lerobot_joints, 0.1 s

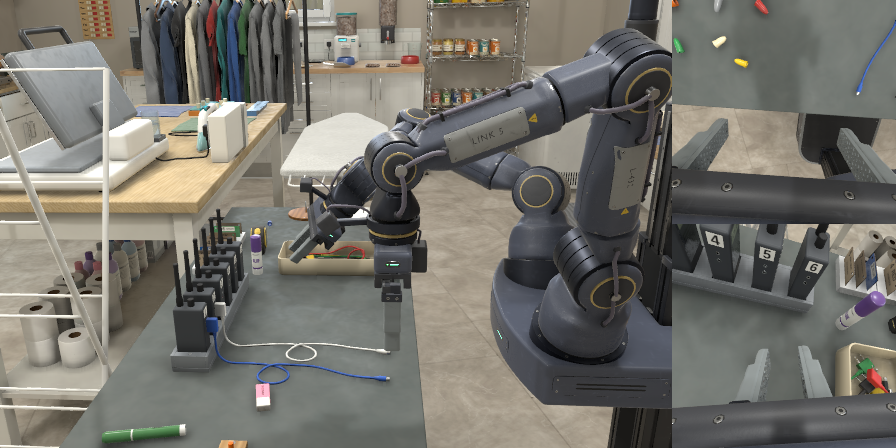R joints 23 63 66 102 -116 75 61, 594 -95 909, 66 -8 -74, 20 -94 28, 28. L joints 10 6 -7 98 -20 72 -11, 388 377 1005, 0 0 -100, 0 -100 0, 110. Torso joints 463. Base. Camera 391 1159 1426, 9 -94 -34, -100 -8 -2
{"right_j1.pos": 23.4, "right_j2.pos": 62.8, "right_j3.pos": 66.3, "right_j4.pos": 102.2, "right_j5.pos": -115.6, "right_j6.pos": 75.2, "right_j7.pos": 60.6, "right_grip.pos": 25, "left_j1.pos": 9.5, "left_j2.pos": 6.0, "left_j3.pos": -6.6, "left_j4.pos": 97.8, "left_j5.pos": -19.6, "left_j6.pos": 71.6, "left_j7.pos": -10.5, "left_grip.pos": 100, "t1.pos": 463.0, "forward.pos": 0.0, "left.pos": 0.0, "turn_left.pos": 0.0}

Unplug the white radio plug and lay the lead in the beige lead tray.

{"right_j1.pos": 15.8, "right_j2.pos": 68.0, "right_j3.pos": 65.2, "right_j4.pos": 97.0, "right_j5.pos": -119.2, "right_j6.pos": 77.2, "right_j7.pos": 67.5, "right_grip.pos": 25, "left_j1.pos": 9.5, "left_j2.pos": 6.0, "left_j3.pos": -6.6, "left_j4.pos": 97.8, "left_j5.pos": -19.6, "left_j6.pos": 71.6, "left_j7.pos": -10.6, "left_grip.pos": 100, "t1.pos": 463.1, "forward.pos": 0.2, "left.pos": 0.0, "turn_left.pos": 0.0}
